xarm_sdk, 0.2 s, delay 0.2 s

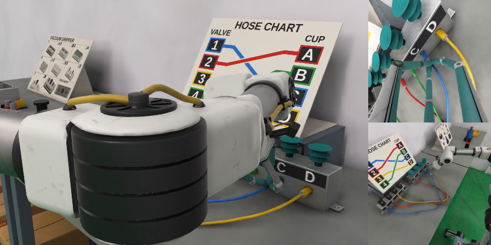R 661 -401 863, 64 8 -76, -75 -10 -65, 0, tips 0 1 194, 5 5 200, -7 2 200. Base. Camera -21 -803 1230, 69 67 -29, 70 -71 1
arm.set_servo_cartesian([660.6, -401.1, 863.1, -139.5, -0.2, -82.6])
arm.set_gripper_position(0)
arm.move_thumb(0.0, 1.0, 194.3)
arm.move_index(4.5, 4.7, 199.6)
arm.move_middle(-6.9, 1.8, 199.9)
base.move(0.0, 0.0, 0.0)

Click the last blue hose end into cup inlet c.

arm.set_servo_cartesian([656.1, -400.7, 862.3, -139.0, 0.2, -82.6])
arm.set_gripper_position(354)
arm.move_thumb(0.0, 28.3, 179.2)
arm.move_index(-42.3, -24.3, 165.8)
arm.move_middle(44.3, -25.6, 164.9)
base.move(0.1, 0.0, 0.0)
